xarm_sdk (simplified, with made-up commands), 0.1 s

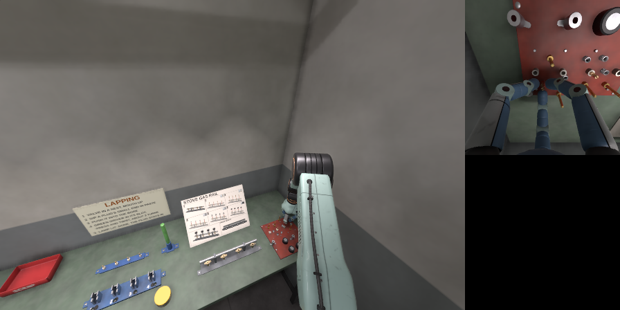R 296 -479 32, 0 0 -100, 75 66 0, 13, tips 0 -15 147, 12 7 147, -12 7 146. Base. Camera 41 152 800, 67 -56 -49, -64 -77 0
arm.set_servo_cartesian([295.7, -478.9, 31.7, 179.8, 0.1, 131.4])
arm.set_gripper_position(77)
arm.move_thumb(0.0, -14.7, 146.7)
arm.move_index(12.3, 7.4, 146.7)
arm.move_middle(-12.3, 7.3, 146.3)
base.move(0.0, 0.0, 0.0)

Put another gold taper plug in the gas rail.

arm.set_servo_cartesian([295.7, -479.0, 31.9, 179.8, 0.2, 131.4])
arm.set_gripper_position(21)
arm.move_thumb(0.0, -9.7, 146.7)
arm.move_index(8.3, 4.4, 146.7)
arm.move_middle(-8.3, 5.3, 146.3)
